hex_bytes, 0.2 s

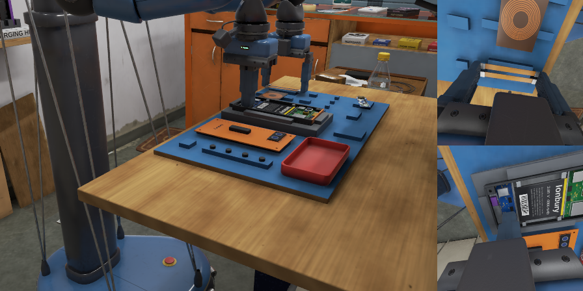R 65 247 797, 0 100 0, 87 0 -50, 0. L 171 267 996, 0 100 0, -87 0 50, 92. Base. Camera 296, 1 40 92, 100 -2 0

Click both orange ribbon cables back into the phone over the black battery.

800801798800800800FFF80080080080080080020B800800800
